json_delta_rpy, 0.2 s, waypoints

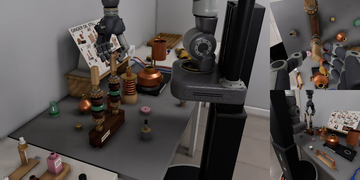R 419 58 1133, -1 0 -100, 90 -43 -1, 45, tips 0 -35 176, 30 33 178, 0 33 178, -30 34 178. Base. Camera 166 1052 1477, 14 -88 -44, -99 -16 0

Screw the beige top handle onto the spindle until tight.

{"arm": {"position": {"x": 0.6, "y": -1.5, "z": -0.7}, "rotation": {"roll": 0.0, "pitch": 0.0, "yaw": 24.0}, "thumb": {"thumb_x": 0.0, "thumb_y": -0.6, "thumb_z": -0.1}, "index": {"index_x": 0.0, "index_y": -0.1, "index_z": -0.1}, "middle": {"middle_x": 0.0, "middle_y": -0.7, "middle_z": -0.1}, "ring": {"ring_x": 0.0, "ring_y": 0.1, "ring_z": -0.1}}}
